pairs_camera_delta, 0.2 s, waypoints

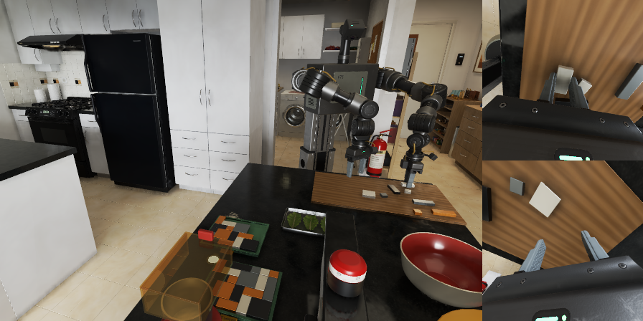R 511 54 1195, 0 93 36, -87 18 -46, 68. L 773 107 1236, 0 93 36, -22 35 -91, 25. Base. Camera 1496, 0 -93 -36

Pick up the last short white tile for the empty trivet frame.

R: position x=+47 y=+4 z=+2 rotation rx=+0.0 ry=-12.0 rz=-4.7 grip=+22 | L: position x=+16 y=-42 z=-5 rotation rx=+0.2 ry=+0.0 rz=+0.0 grip=-4 | base forward=+0 left=+0 turn_left=+0.0
